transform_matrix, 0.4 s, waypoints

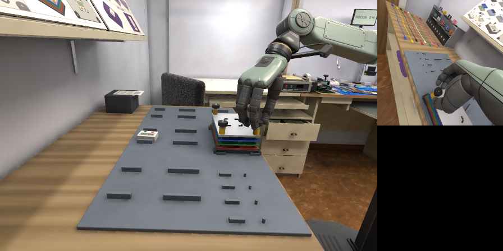R 472 170 103, 1 3 -100, 70 72 3, 35, tips 19 29 148, 31 83 150, 8 84 150, -13 49 76. Base. Camera 570 716 281, 14 -92 -36, -99 -16 3
matrix: -0.717 0.697 0.013 0.472 0.697 0.716 0.033 0.170 0.014 0.033 -0.999 0.103; gripper: 0.035; thumb: 0.019 0.029 0.148; index: 0.031 0.083 0.150; middle: 0.008 0.084 0.150; ring: -0.013 0.049 0.076
base: 0.000 0.000 0.000

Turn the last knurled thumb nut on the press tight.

matrix: -0.830 0.558 0.008 0.472 0.558 0.829 0.035 0.170 0.013 0.034 -0.999 0.102; gripper: 0.036; thumb: 0.019 0.030 0.148; ring: -0.013 0.048 0.080
